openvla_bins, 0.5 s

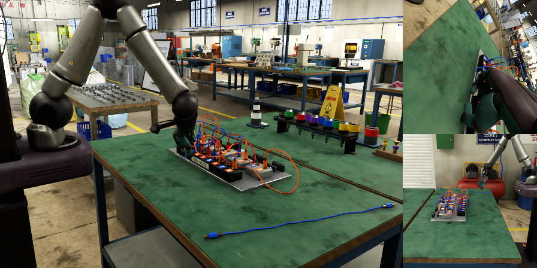R -48 75 1135, 28 88 39, -40 -26 88, 9, tips 18 30 107, 18 65 108, 6 43 74, -10 41 66, -21 39 60. Base. Camera 510, 0 -96 -27

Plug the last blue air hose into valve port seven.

162 167 48 107 120 181 24 128 128 128 128 128 128 128 128 128 128 128 128 128 128 128 128 128 128
